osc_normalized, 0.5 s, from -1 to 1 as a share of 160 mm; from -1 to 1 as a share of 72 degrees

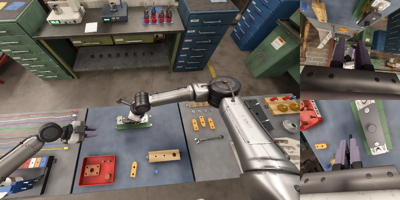R 439 58 1091, -5 46 -89, 92 -32 -21, 6. L 394 256 1102, 0 -71 -71, 100 0 0, 22. Base. Camera 223 -12 1692, 45 -9 -89, -19 -98 0

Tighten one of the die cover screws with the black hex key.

[0.139, 0.196, -0.029, -0.125, -0.202, 0.634, 1.00, -0.003, 0.079, -0.002, 0.000, 0.000, 0.000, 0.53, 0.000, 0.000, 0.000]
